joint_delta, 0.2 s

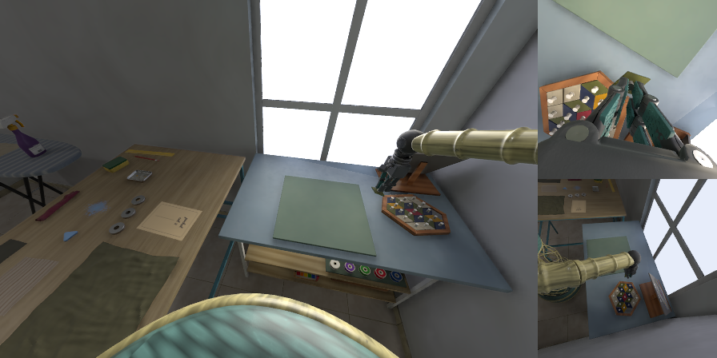R joints 114 25 44 80 121 62 -79, 881 -166 98, 0 1 -100, 88 47 1, 10. Torso joints 614. Camera 126 36 670, 67 33 -67, 45 -89 0

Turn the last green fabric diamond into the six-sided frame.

R507527480492509504505490
